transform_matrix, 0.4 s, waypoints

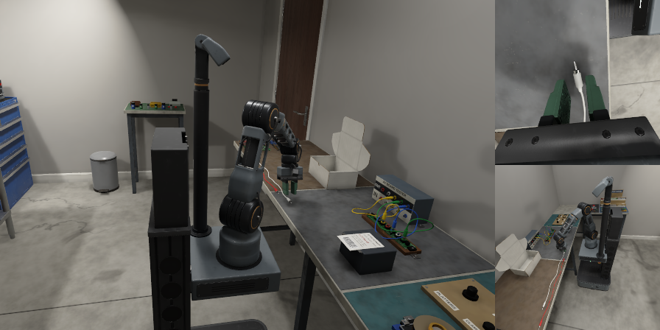R 317 244 47, 2 -23 -97, -100 -5 -1, 24. Base. Camera -145 -886 598, 22 91 -35, 98 -21 6
matrix: 0.045 -0.999 0.020 0.317 -0.971 -0.049 -0.233 0.244 0.233 -0.009 -0.972 0.047; gripper: 0.024
base: 0.000 0.000 0.000

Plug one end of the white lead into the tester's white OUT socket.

matrix: 0.062 -0.998 0.024 0.318 -0.970 -0.066 -0.232 0.244 0.233 -0.009 -0.972 0.017
